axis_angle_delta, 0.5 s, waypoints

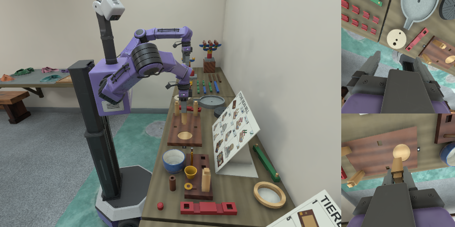R 437 -163 969, 0 -1 -100, -25 -97 1, 29. L 557 319 1117, -1 1 -100, 0 -100 -1, 94. Base. Camera 247 -1053 1434, 11 87 -47, 99 -15 -4

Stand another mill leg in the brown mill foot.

right position: -4.1 8.3 -4.2; rotation: 0.93 -0.35 0.14 0.5; gripper: 1.9
left position: 0.0 0.0 0.0; rotation: -0.99 0.13 -0.07 0.1
base: 0.0 0.0 0.0
